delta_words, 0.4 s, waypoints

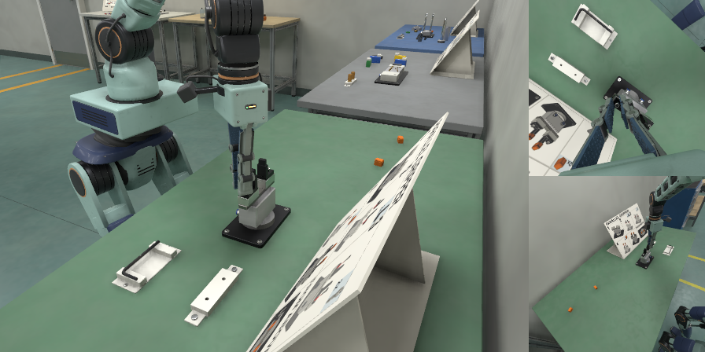R -41 333 594, 0 100 0, -41 0 91, 15. Base. Camera 455, 0 48 88, 100 0 0

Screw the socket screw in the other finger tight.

R right 5 down 1 near 6 ccw 50 B500500500
